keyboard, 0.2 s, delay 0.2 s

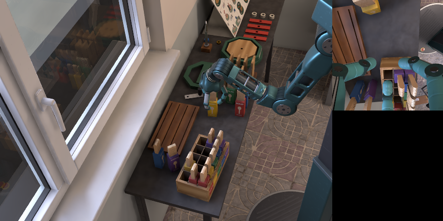R 75 1305 1241, -1 100 -1, 55 -1 -84, 45, tips 0 -31 152, 26 15 152, -27 16 153. Base. Camera 1527, -7 73 68, 100 9 0

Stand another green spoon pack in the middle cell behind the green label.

> d2 w50 i1 e15
